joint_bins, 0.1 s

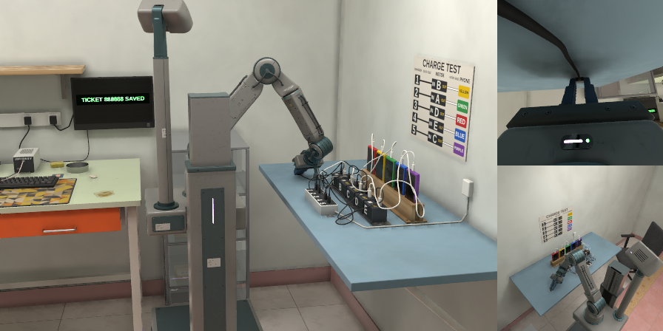R joints 92 33 -9 118 57 70 28, 162 -401 16, 77 16 -61, -20 98 0, 15. Torso joints 410. Base. Camera -2159 247 670, 95 -18 -25, -19 -98 0

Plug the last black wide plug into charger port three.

128 122 127 128 125 131 129 0 128 128 128 128
